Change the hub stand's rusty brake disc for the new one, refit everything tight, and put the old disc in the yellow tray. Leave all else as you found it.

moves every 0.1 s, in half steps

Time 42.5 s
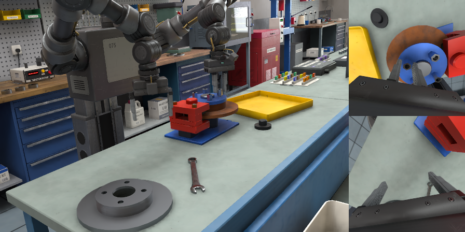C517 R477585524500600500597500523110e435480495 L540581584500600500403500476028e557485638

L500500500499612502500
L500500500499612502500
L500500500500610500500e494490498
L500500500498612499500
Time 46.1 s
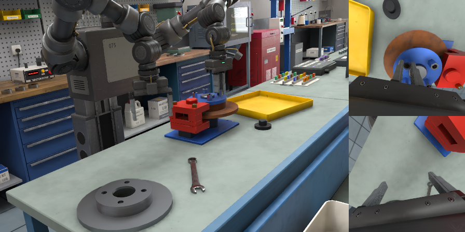C517 R477585525500600500597500523110e435480495 L540581584500600500432500427018e558486638

L502500497500388500500
L502500497500390500500e503506500
L502500497500390500500
L504500498500388500500
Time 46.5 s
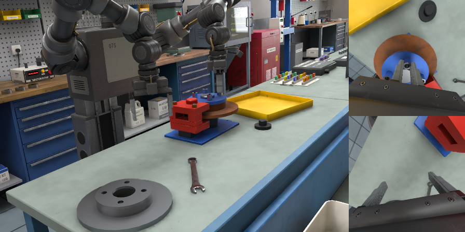C517 R477585524500600500597500523110e435480495 L540580584500600500507500400018e559488638

L503500500500390500500
L503500500500388500500e503504500
L503500500500390500500
L503500500502388501500
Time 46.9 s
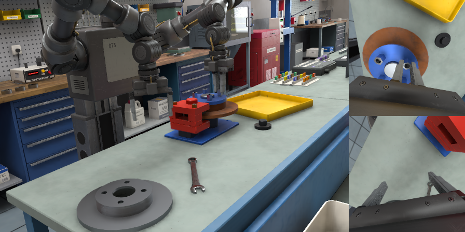C517 R477585524500600500597500523110e435480495 L540580584500600500578500437018e560489638

L503500500502390501500
L503500500500394500500e502504501
L502500501500418500500
L502498501500446500500
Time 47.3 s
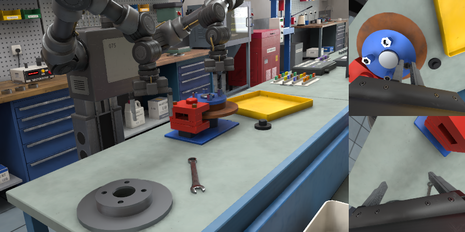C517 R477585524500600500597500523110e435480495 L540580584500600500600500501018e561491639

L500494500500472500500
L500490500
L500488500
L500490500
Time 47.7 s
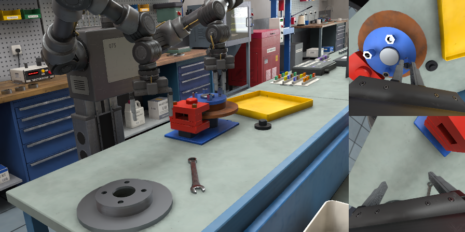C517 R477585524500600500597500523110e435480495 L540578584500600500600500509018e561490639

L500494500
hold
hold
L500484500
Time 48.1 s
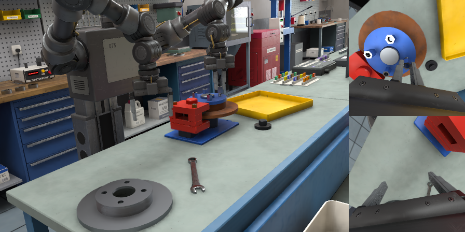C517 R477585524500600500597500523110e435480495 L541578584500600500600500509018e561490639

L502470497500504500500
L510466490500516500500
L522472479500532500500e482472494
L538486464500552500500e479476478
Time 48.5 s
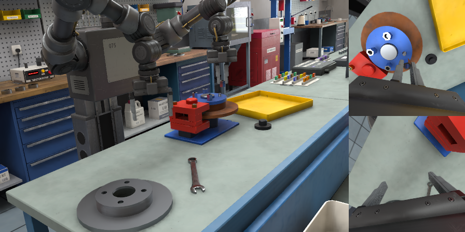C517 R477585524500600500597500523110e435480495 L544571581500600500600500491018e558485639

L554498451500572500500e484492465
L560518443500588500500e489508453
L560536443498598499500e489516446
L556554448498602499500e493526444
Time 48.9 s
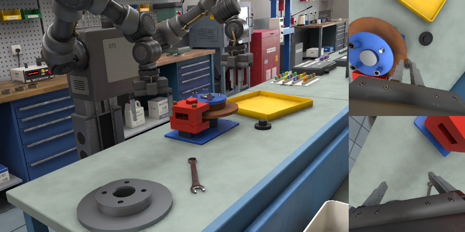C517 R477585524500600500597500523110e435480495 L557576569499600500573501431018e555486630

L553568452498602499500e496538444
L549576454498602499500e506562447
L547580456498602499500e509574449
L544584460498602499500e509578453
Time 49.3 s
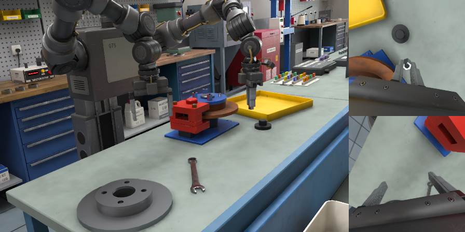C517 R477585524500600500597500523110e435480495 L567593559499600501505501400018e556498617

L536584464498596499500e505578458
L525580474498580499500e504576465
L518572484498558499500e504564478
L508560493498534499500e505554487
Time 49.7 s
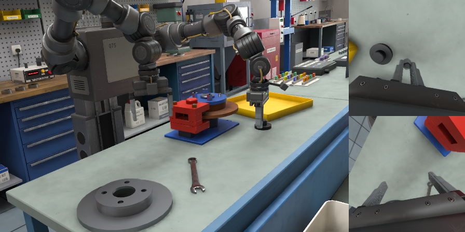C517 R477585524500600500597500523110e435480495 L573609554500600500454500411018e556513610

L501542498498514499500
L500524500
L500514500500500500500
hold
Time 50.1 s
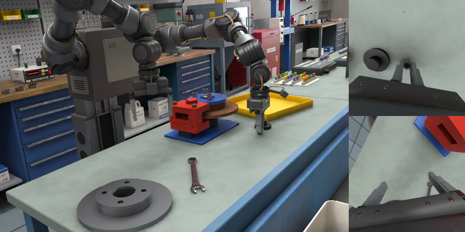C517 R477585524500600500597500523110e435480495 L573614554500600500451500413018e557519609

L499504502500500500516
hold
hold
L500502500
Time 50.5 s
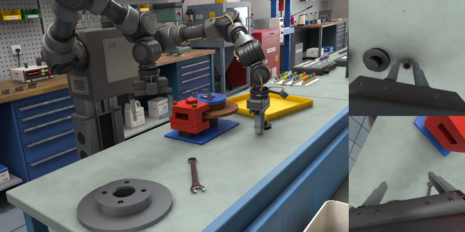C517 R477585524500600500597500523110e435480495 L573614554500600500451500413034e557519609

hold
hold
hold
L500484500
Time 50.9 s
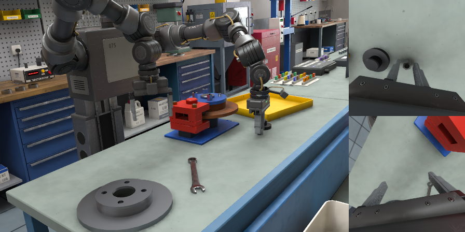C517 R477585524500600500597500523110e435480495 L573614554500600500451500413034e557519609

L499464502500502500500
L495442503500516500500
L485426506500534500500
L476422512500562500500
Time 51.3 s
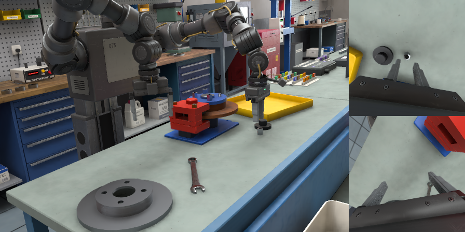C517 R477585524500600500597500523110e435480495 L571601555500600500436500423034e557511611

L466430517500584500500
L458434521502598501500
L453434524502604501500e489438530
L450434525500604500500
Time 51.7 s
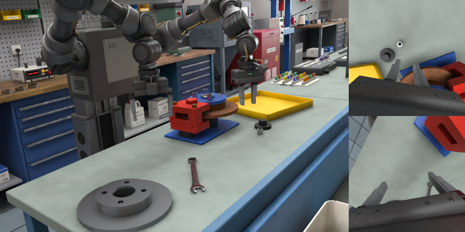C517 R477585524500600500597500523110e435480495 L561586559500600500401500486034e554496617

L449436526500604500500
L448442528500604500500
L442452528502604501500
L435470531502604501500
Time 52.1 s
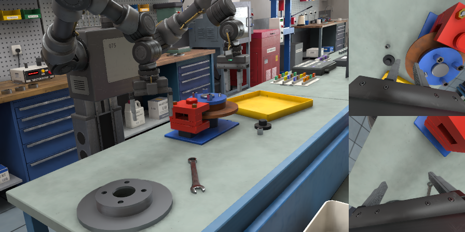C517 R477585524500600500597500523110e435480495 L549575565501600500420501560034e550482624

L429486533500604503500
L426494536500604503500e482464519
L425496538500604500500
L422498538500606500500
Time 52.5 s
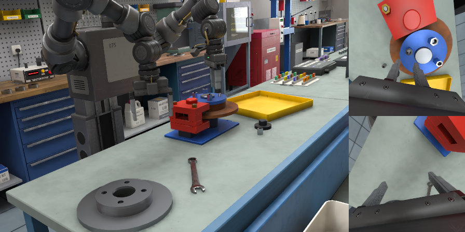C517 R477585524500600500597500523110e435480495 L533574573500600500487500599034e546474628

L422498538500604500500
L430498534502596501500e479476504
L438500530502586501500e480480500
L453510521500564503500e489492494
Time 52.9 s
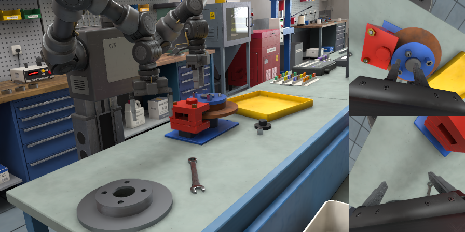C517 R477585524500600500597500523110e435480495 L519574580500600500553500585034e541469629

L470522515500540503500
L485532509500522500500
L495536503
L500526500
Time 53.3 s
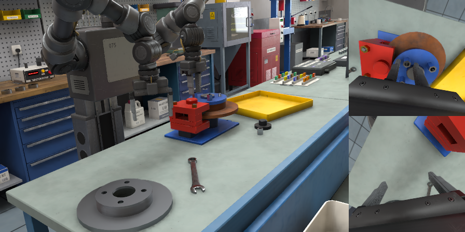C517 R477585524500600500597500523110e435480495 L516580582500600500564500576034e542472625

L500514500
L500506500
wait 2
L500500500
hold
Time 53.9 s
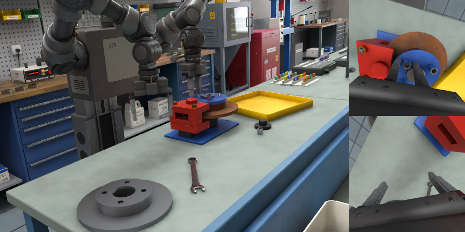C517 R477585524500600500597500523110e435480495 L516582582500600500564500577034e543473624

hold
L499502502
L497502500500500500476
hold
hold
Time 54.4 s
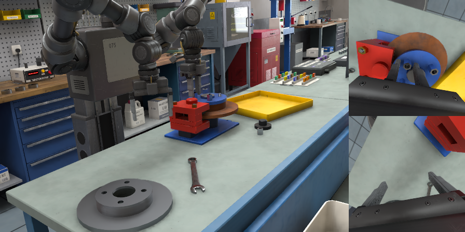C517 R477585524500600500597500523110e435480495 L515582582500600500564500577028e543473623

hold
hold
hold
L500500500500494500500
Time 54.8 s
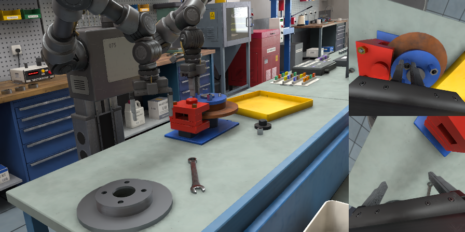C517 R477585524500600500597500523110e435480495 L515582582500600500564500577018e543473623

L500500500500464500492
L500500500500430500500
L500500500500408500500e499500502
L498500499500394500500
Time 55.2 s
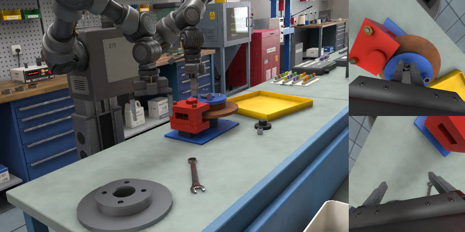C517 R477585524500600500597500523110e435480495 L515582582500600500514500599018e543474623

L498500499500390500500e500500500
L498500499500390500500
L498500499500388500500e503500500
L498500499500388500500
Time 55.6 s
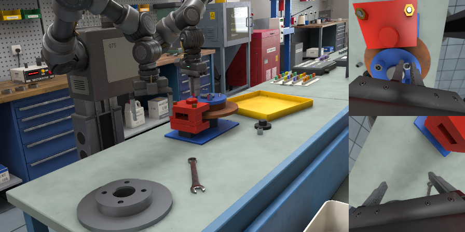C517 R477585524500600500597500523110e435480495 L515582582500600500437500577018e543474623

L498500499500388500500e502500501
L498500499500388500500
L498500499500390500500e502500501
L498500499500390500500
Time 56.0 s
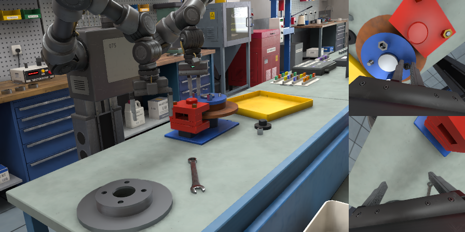C517 R477585524500600500597500523110e435480495 L515582582500600500400500505018e543474624

L498500499500388500500e502500501
L498500499500388500500
L498500499500388500500e502500501
L498500499500388500500
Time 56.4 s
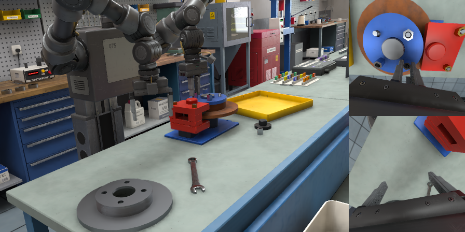C517 R477585524500600500597500523110e435480495 L515582582500600500429500429018e544475624

L500500500500388500500e502500501
L500500500500388500500
L500500500500388500500
L500500500500388500500e500500500
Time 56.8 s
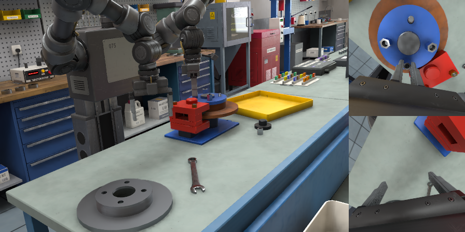C517 R477585524500600500597500523110e435480495 L515582582500600500505500400018e545476624

L500500500500388500500
L500500500500390500500
L500500500500390500500e500500500
L500500500500390500500
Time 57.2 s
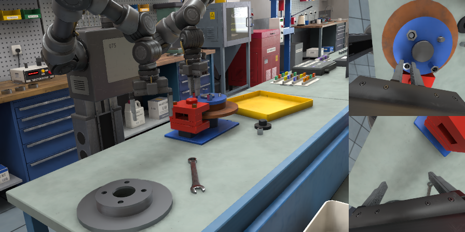C517 R477585524500600500597500523110e435480495 L515582582500600500577500436018e544475624

L500500500500398500500
L500500500500414500510e500500500
L500500500500450500500
L500500500500482500500
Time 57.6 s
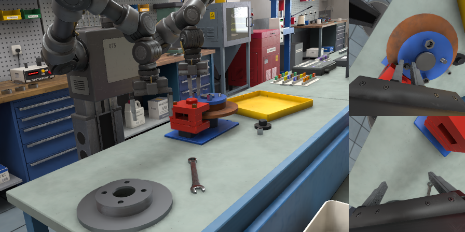C517 R477585524500600500597500523110e435480495 L515582582500600500598500482026e545476624

hold
L500500500500506500500
L500500500500536500500
L500500500500570500500
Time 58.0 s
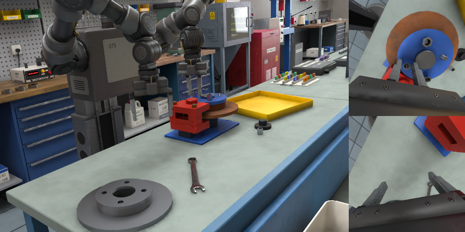C517 R477585524500600500597500523110e435480495 L515582582500600500594500465028e545476624

L500500500500594500500e497496500
L499500502500608500500
L499498502500610500500
L500498500500612500500e498496499
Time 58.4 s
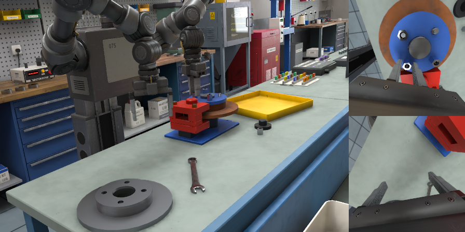C517 R477585524500600500597500523110e435480495 L515582582500600500541500409028e545476624

L500500500500610500500
L500500500500610500500e496496499
L500500500500612500500
L500500500498610499500
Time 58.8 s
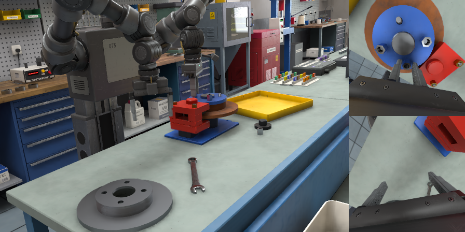C517 R477585524500600500597500523110e435480495 L515582582500600500460500408028e544475624

L500500500497612500500e497496500
L500500500500612500500
L500500500500612500500
L498500499500612500500e499500502
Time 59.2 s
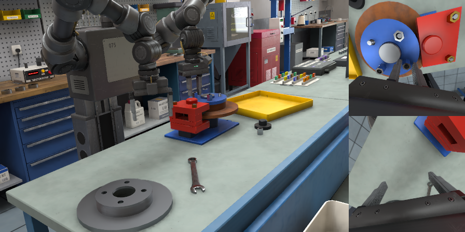C517 R477585524500600500597500523110e435480495 L515582582500600500405500468028e544475624

L500498500500610500500
L499498502500610500500e497496500
L500500500500612500500
L500500500500612500500e497496500
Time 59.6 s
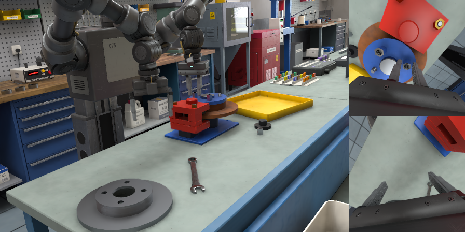C517 R477585524500600500597500523110e435480495 L515582582500600500413500548028e543474624

L500500500499612502500
L500500500499612502500e499496502
L500500500500610500500
L500500500498612499500
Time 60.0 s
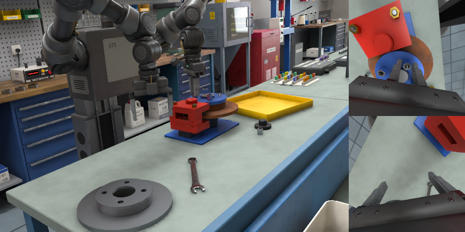C517 R477585524500600500597500523110e435480495 L515582582500600500477500597028e543474624

L499500502500612500500e499500502
L502500501500610500500
L500500500500600500500e496496499
L500500500500586500500
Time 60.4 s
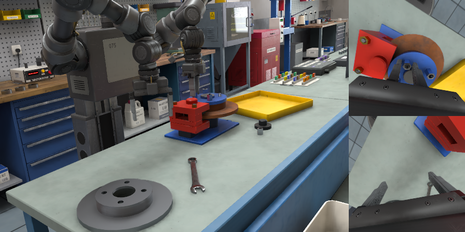C517 R477585524500600500597500523110e435480495 L515582582500600500552500585028e543473624

L500500500500552500500
hold
hold
L500500500500500500482
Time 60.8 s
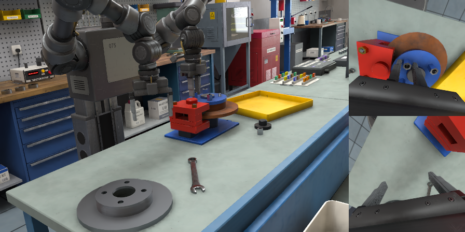C517 R477585524500600500597500523110e435480495 L515582582500600500564500576028e543474624

hold
hold
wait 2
L497500500500498500492
hold
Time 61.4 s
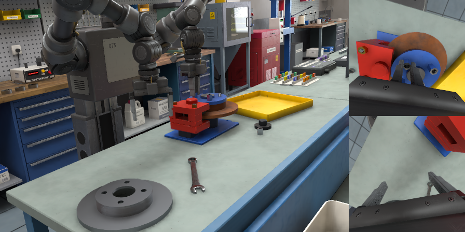C517 R477585524500600500597500523110e435480495 L516582582500600500564500577018e543473624

hold
hold
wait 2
L498498499500466500500
L498498499500428500500e500498500
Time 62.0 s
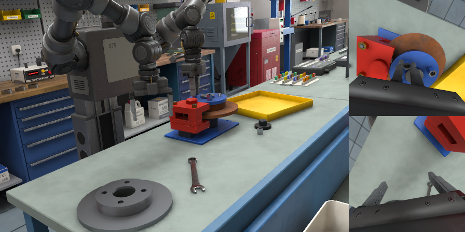C517 R477585524500600500597500523110e435480495 L516582582500600500550500587018e543474624

L498498499500404500500
L498498499500394500500
L498498499500388500500e499500502
L498498499500388500500
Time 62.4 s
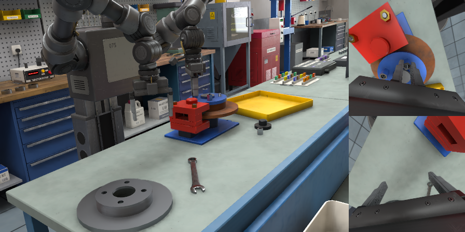C517 R477585524500600500597500523110e435480495 L516582582500600500473500596018e543474624

L498498499500388500500
L498498499500388500500e498500499
L498498499500388500500
L498498499500388500500e498498499
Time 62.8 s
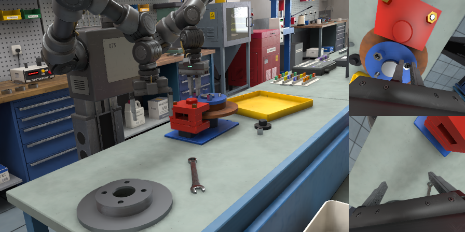C517 R477585524500600500597500523110e435480495 L515582582500600500411500545018e543474624

L498498499502388501500
L498498499502390501500
L498498499500388500500e500500500
L500498497500388500500
